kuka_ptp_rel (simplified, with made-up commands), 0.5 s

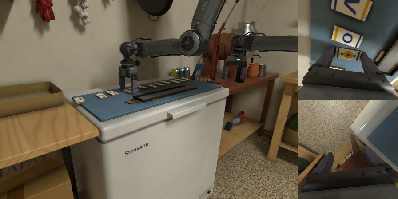R joints 14 -7 -29 80 6 -96 24, 463 -15 64, 0 0 -100, 0 100 0, 94. L joints 8 10 49 78 57 -91 31, 267 619 26, 0 0 -100, -68 -74 0, 83. Torso joints 594. Base. Camera -629 492 271, 95 2 -31, 2 -100 0

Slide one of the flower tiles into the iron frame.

R: PTP_REL {A1 0.02, A2 -0.04, A3 -0.02, A4 -0.05, A5 0.01, A6 0.02, A7 0.02}
L: PTP_REL {A1 -2.23, A2 1.82, A3 -3.05, A4 2.41, A5 1.61, A6 -4.13, A7 1.00}
L: GRIP(70.0)
